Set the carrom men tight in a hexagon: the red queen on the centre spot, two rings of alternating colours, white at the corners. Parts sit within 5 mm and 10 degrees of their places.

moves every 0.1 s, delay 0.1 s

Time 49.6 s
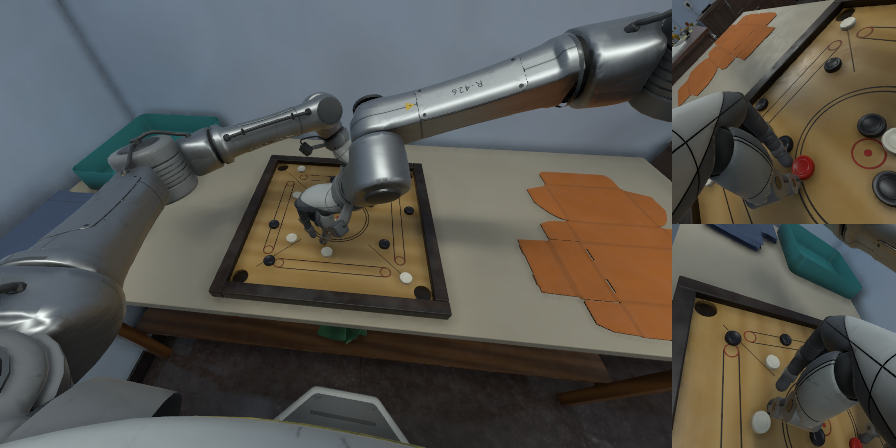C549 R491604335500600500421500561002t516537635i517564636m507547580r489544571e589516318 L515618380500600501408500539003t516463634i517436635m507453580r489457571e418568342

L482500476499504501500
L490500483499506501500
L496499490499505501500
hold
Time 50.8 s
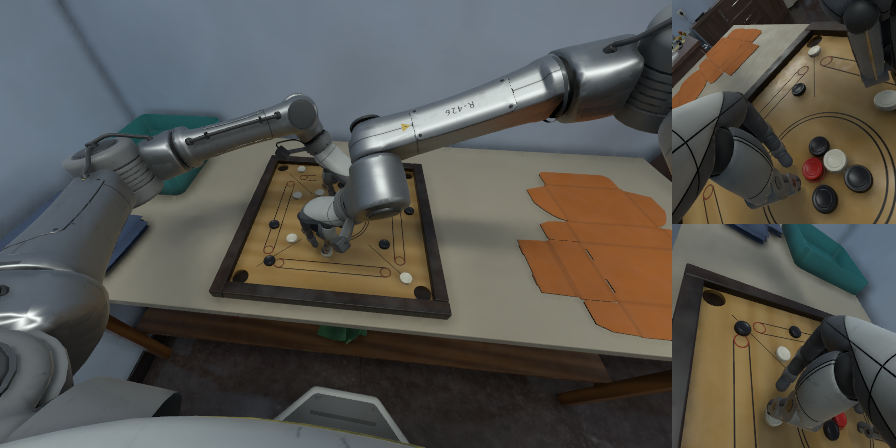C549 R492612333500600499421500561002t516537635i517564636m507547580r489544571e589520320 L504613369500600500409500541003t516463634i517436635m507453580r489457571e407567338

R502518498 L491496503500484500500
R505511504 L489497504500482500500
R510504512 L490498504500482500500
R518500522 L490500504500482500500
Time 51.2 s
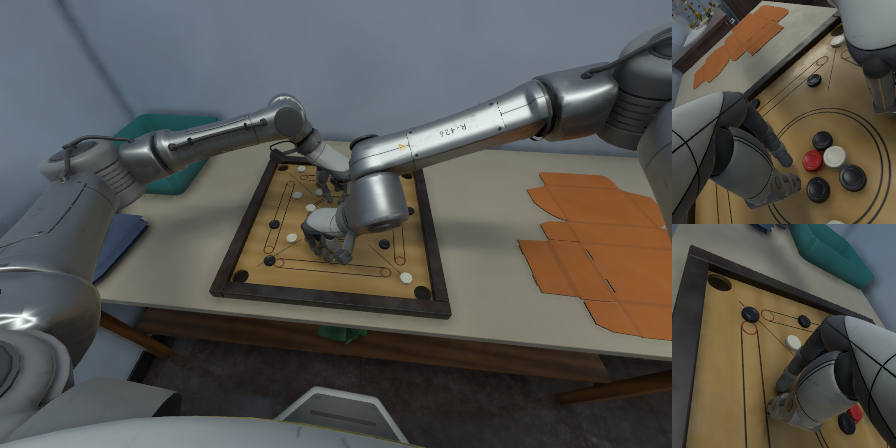C549 R493618333500600499421500561002t516537635i517564636m507547580r489544571e589526321 L501613371500600500403500522003t516463634i517436635m507453580r489457571e401566336

R524499529 L490501504500481500500e485498492
R524499529 L490502504500481500500
R521499525 L490502504501483500500
R515499518 L492503502501487500500
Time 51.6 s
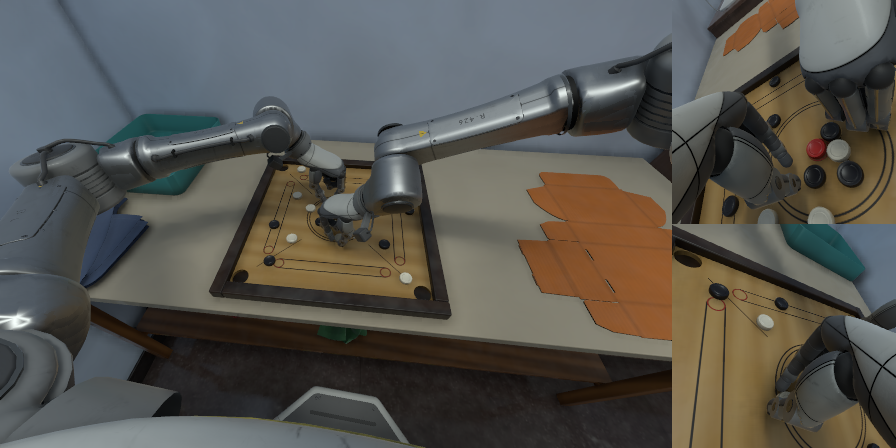C549 R501618343500600499421500561002t516537635i517564636m507547580r489544571e595524318 L496613373500600499400500496003t516463634i517436635m507453580r489457571e394565332

R510499511e504499498 L495502501500491500500
R505499505 L498500500
hold
hold
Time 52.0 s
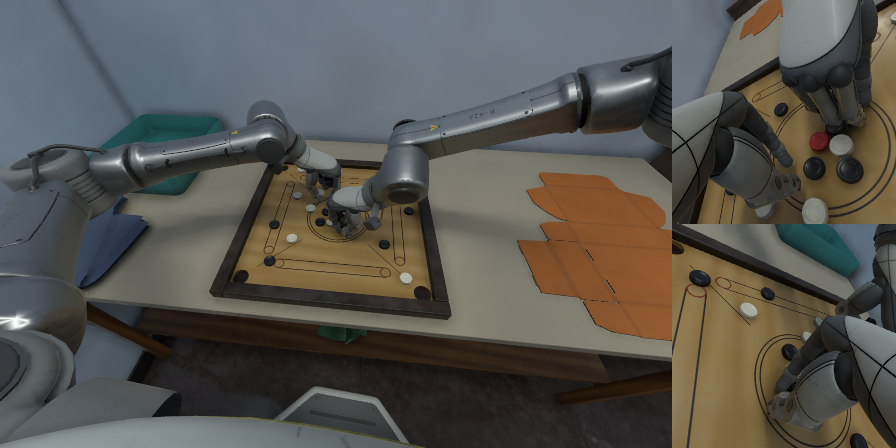C549 R505618349500600500421500561002t516537635i517564636m507547580r489544571e598523317 L494614374500600500402500482003t516463634i517436635m507453580r489457571e391566330

hold
hold
R500500498
R500500497
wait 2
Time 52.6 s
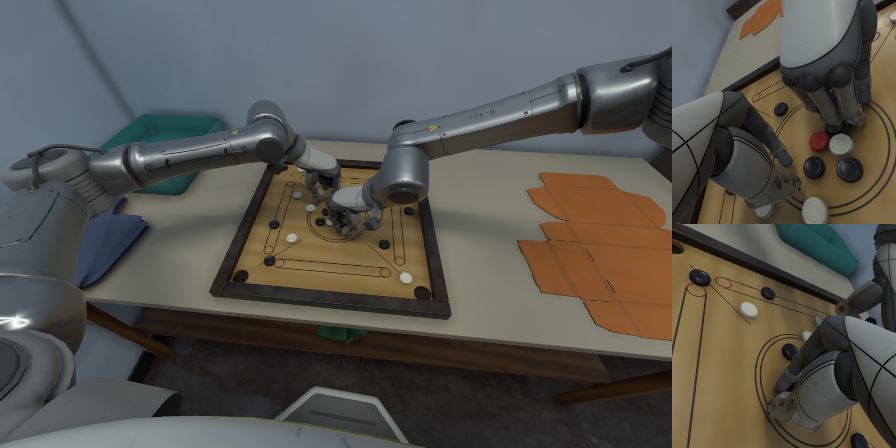C549 R505618349500600499421500561002t516537635i517564636m507547580r489544571e598524317 L494614374500600500402500482003t516463634i517436635m507453580r489457571e391566330

hold
R499491497 L501507499
R500483497501501500500 L501514498
R508482502501504500500 L502512493
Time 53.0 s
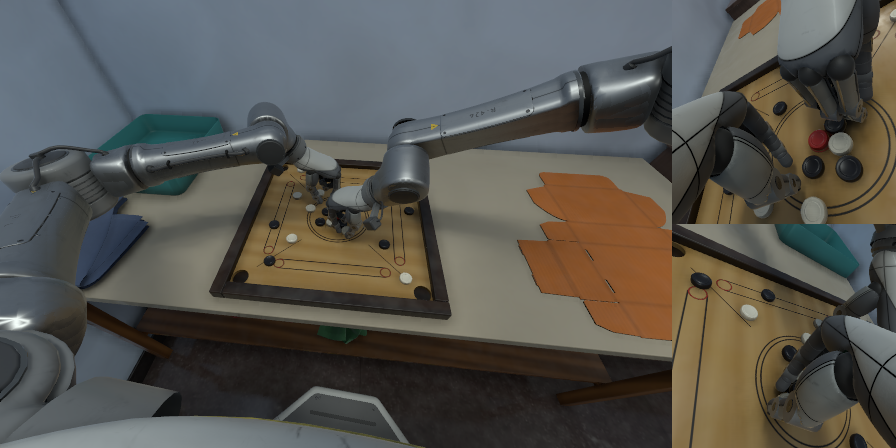C549 R505616348500600500421500561002t516537635i517564636m507547580r489544571e598523317 L494616374500600500402500482003t516463634i517436635m507453580r489457571e391567330

R520488510500508500500 L503503488
R536490521500513500500 L503499486501500500500
R546490530500518500500 L503499488
R544493535500521500500e516496489
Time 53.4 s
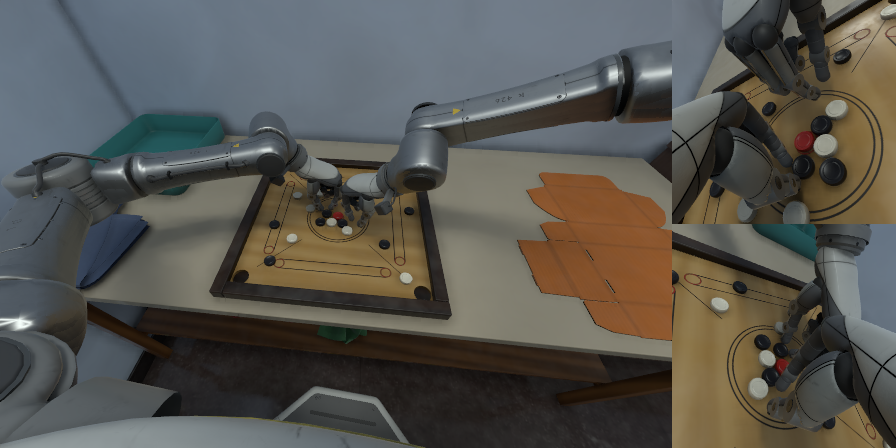C549 R513612353500600500428500569002t516537635i517564636m507547580r489544571e604519313 L494618371500600500402500482003t516463634i517436635m507453580r489457571e391569329

R535498538500522500500 L501499497
R523505540500522499500
R513510539500521499500
R505510530501516500500
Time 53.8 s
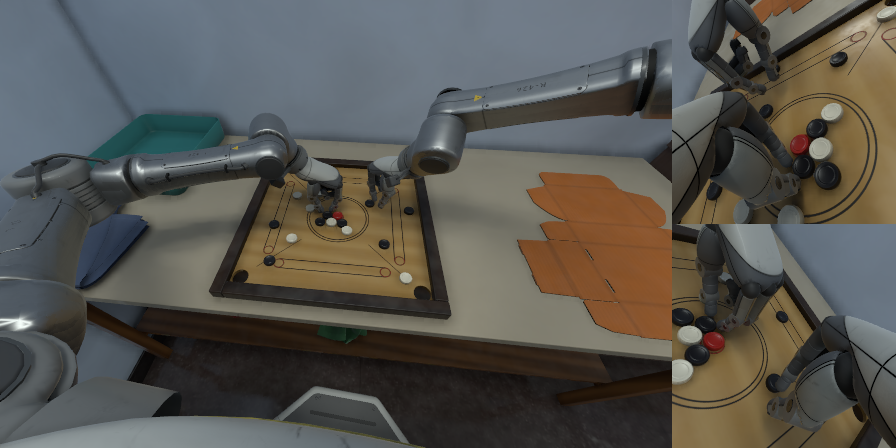C549 R528611370500600499455501589002t516537635i517564636m507547580r489544571e607519310 L495618369500600500402500482003t516463634i517436635m507453580r489457571e390569329

R501507519501510500500
R500503509501505500500
hold
hold
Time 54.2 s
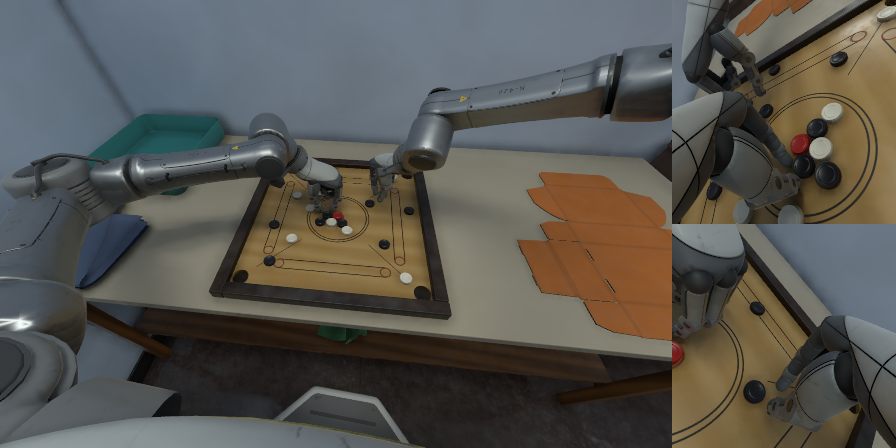C549 R529614378500600499468500595002t516537635i517564636m507547580r489544571e603522314 L495618369500600500402500482003t516463634i517436635m507453580r489457571e390569329

hold
R500507499 L500491501
R499513498 L499483504
R493511496 L498483509500497500500
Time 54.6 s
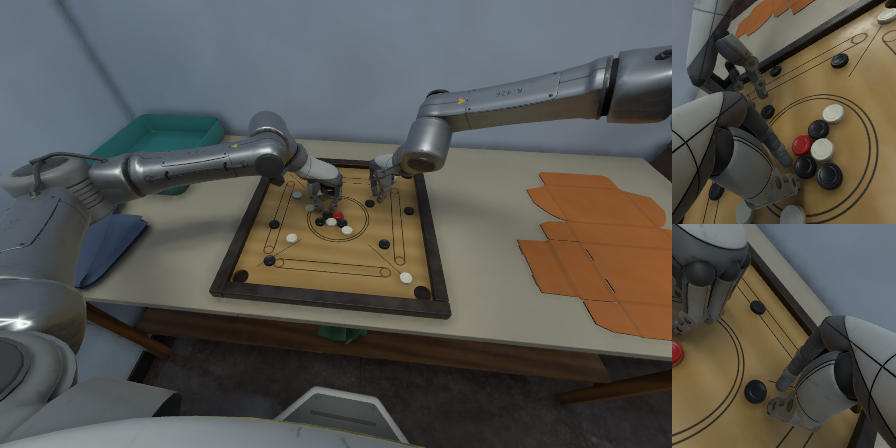C549 R529615378500600500468500595002t516537635i517564636m507547580r489544571e603522314 L495617369500600500402500482003t516463634i517436635m507453580r489457571e390569329

R485504493 L495489514500493500500
R474500489501500499500 L491492523500488500500
R467499487 L487494531500484500500
R466499487 L486499537500481500500
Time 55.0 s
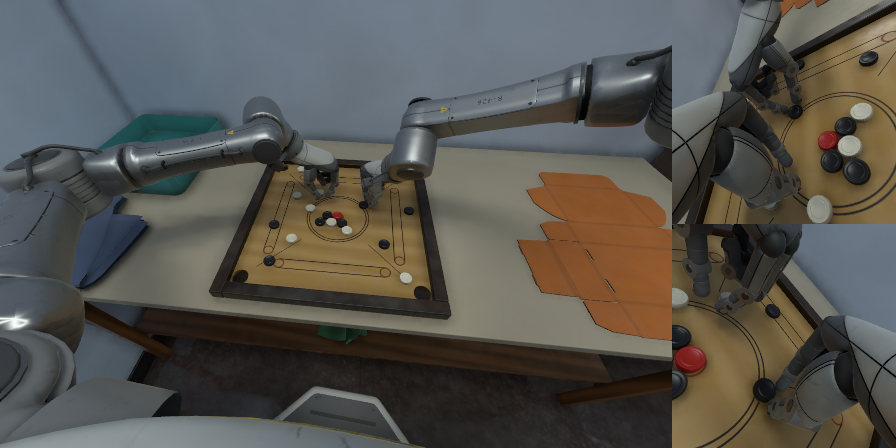C549 R521618375500600500468500595002t516537635i517564636m507547580r489544571e599524317 L492612377500600500404500471003t516463634i517436635m507453580r489457571e390566329

R471499489e477500509 L487505536500481500500
R479499491e483499506 L491507527501486500500
R487499493e488500504 L494505517501491501500
R494499495 L497502507
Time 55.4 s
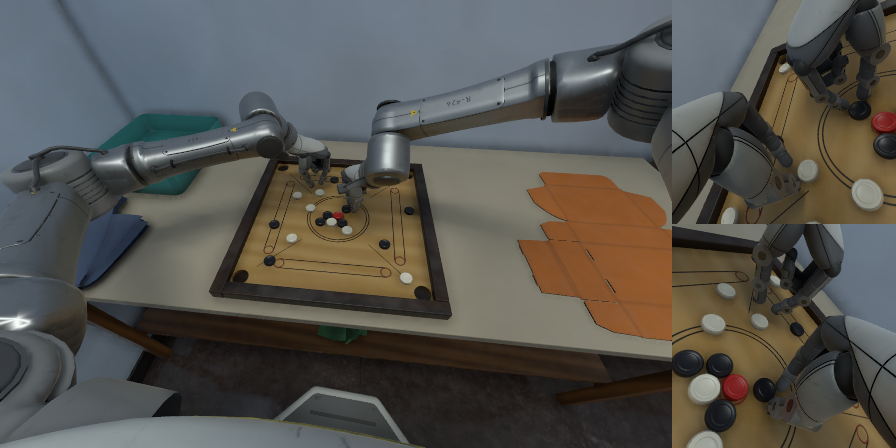C549 R511618371501600500468500595002t516537635i517564636m507547580r489544571e590523320 L487614390500600499413500450003t516463634i517436635m507453580r489457571e392567330

hold
L501500499501500500500
hold
hold
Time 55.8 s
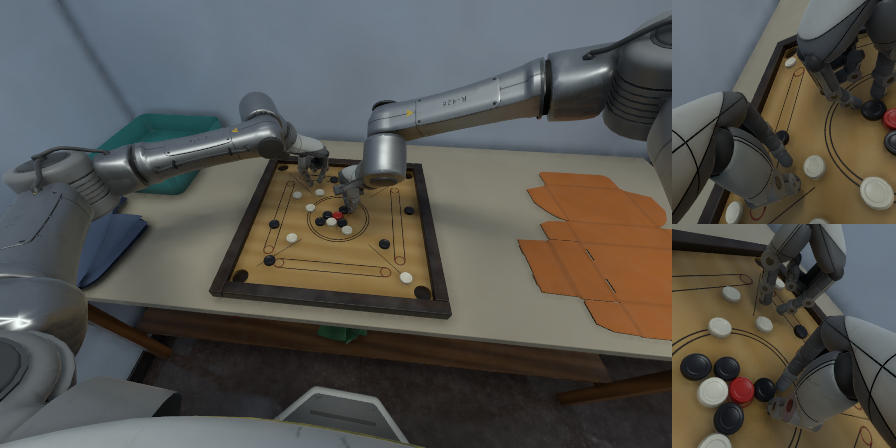C549 R510618371501600500468500595002t516537635i517564636m507547580r489544571e589523321 L487614392500600500414500448003t516463634i517436635m507453580r489457571e392567330

hold
hold
hold
R501499500
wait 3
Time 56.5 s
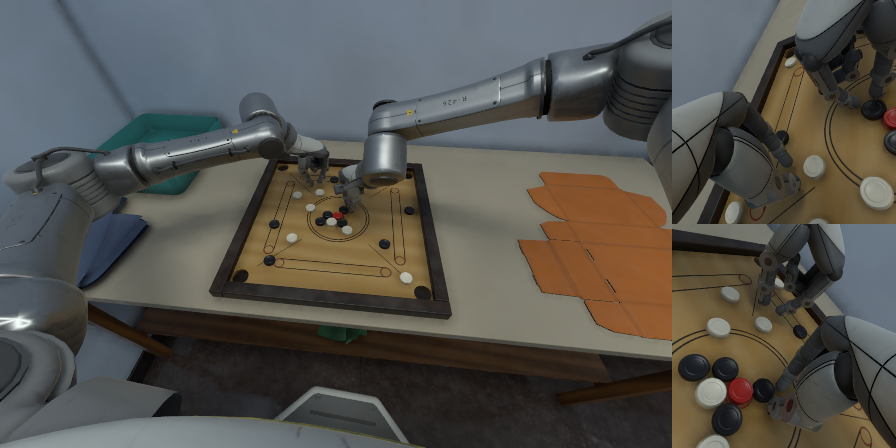C549 R510618371500600500468500595002t516537635i517564636m507547580r489544571e589523321 L487614392500600500414500448003t516463634i517436635m507453580r489457571e392567330

R502490499
R503482498
R500480490500497501500
R493484477500494500500 L501500499
R484482460500490500500 L502506499500504500500
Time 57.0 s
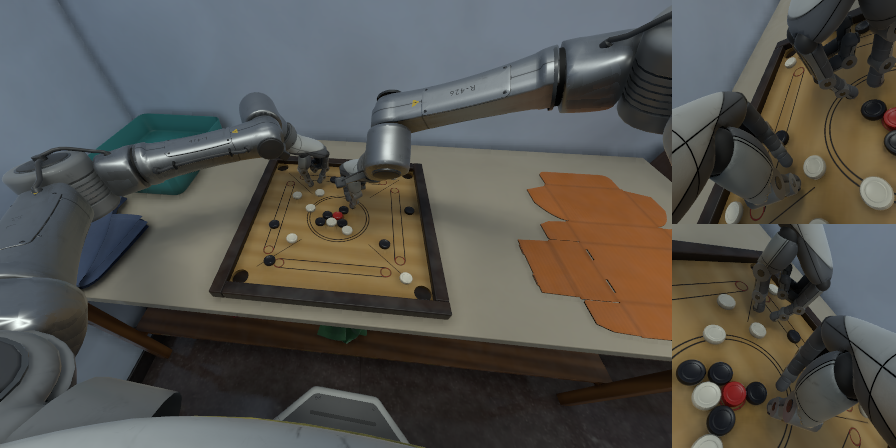C549 R510613370500600500466500594002t516537635i517564636m507547580r489544571e590519319 L487614392500600500414500448003t516463634i517436635m507453580r489457571e392567330

R478477446500487500500 L502512498500507500500
R475479438499485500500 L505510494500504500500e504502502
R475485437499485500500 L509504490500497500500e503503501
R474493437499484500500 L514499487500488500500
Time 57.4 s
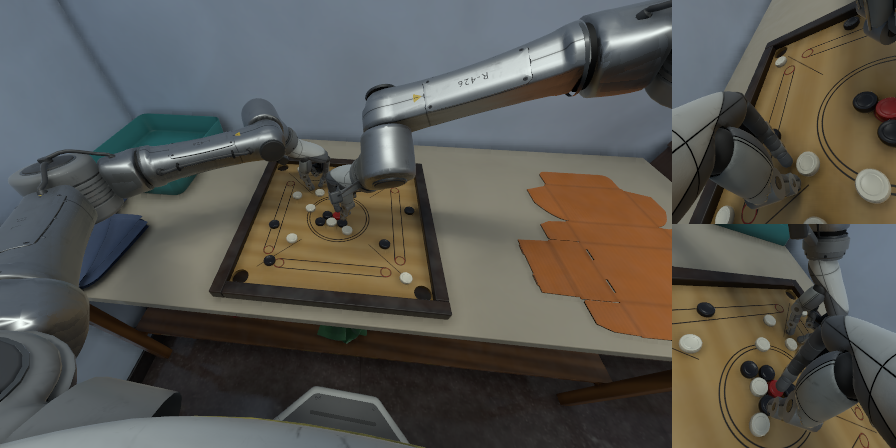C549 R502605351500600501451499587002t516537635i517564636m507547580r489544571e590512317 L488618391500600500412500453003t516463634i517436635m507453580r489457571e392569330

R476498439499485500500e481493503 L519499485500482500500
R481501453499488500500e483497504 L528499484501485500500
R488502470499493500500 L535499482
R496501486 L535499484500506500500
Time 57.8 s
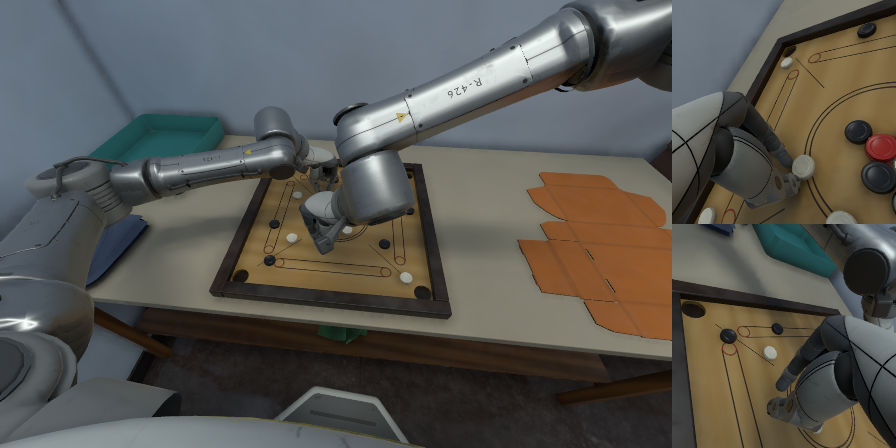C549 R492604328500600501435500576002t516537635i517564636m507547580r489544571e583509318 L495618386500600500422500437003t516463634i517436635m507453580r489457571e396573331

R500500495500499500500 L530499487500515500500
L521499490500513500500
L513499491
L506499494
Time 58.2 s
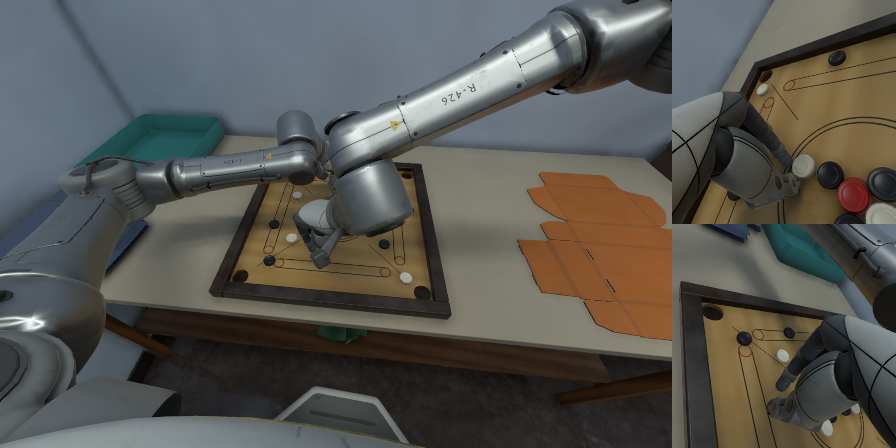C549 R491604325500600500433500574002t516537635i517564636m507547580r489544571e581509318 L506618381500600500416500446003t516463634i517436635m507453580r489457571e403574335

hold
L501499499
hold
L500497499
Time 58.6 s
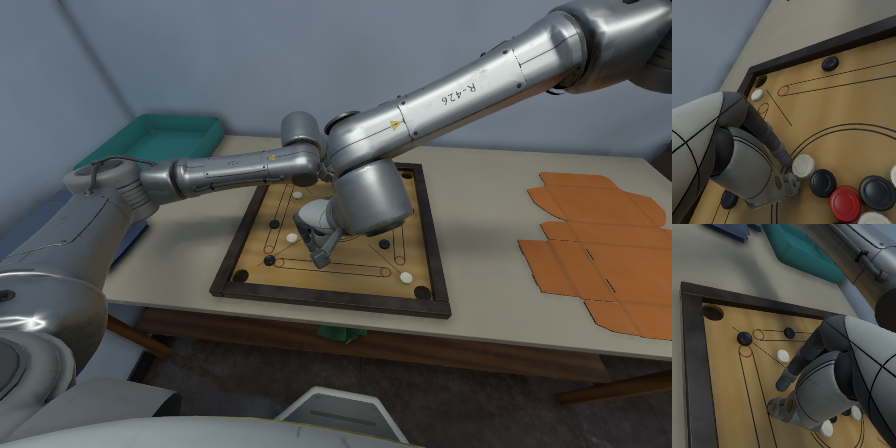C549 R491604325500600500433500574002t516537635i517564636m507547580r489544571e582509318 L508618379500600500414500448003t516463634i517436635m507453580r489457571e404574335

L499490500
L498483503
L497483507501495500500
R499499499 L495486512500488500500
